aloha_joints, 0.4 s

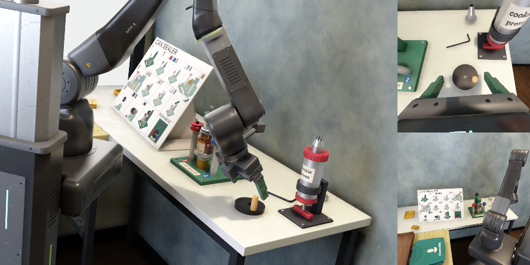R joints 92 47 97 67 31 68, 127 -481 66, 47 -35 -81, -61 -79 0, 96. Torso joints 494. Base. Camera -1194 -546 642, 93 15 -33, 21 -97 14
[1.598, 0.819, 1.697, 1.176, 0.540, 1.181, 0.87, 0.494, 0.000, 0.000, 0.000]

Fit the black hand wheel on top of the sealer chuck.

[1.593, 0.930, 1.651, 1.291, 0.522, 1.043, 0.87, 0.494, 0.000, 0.000, 0.000]
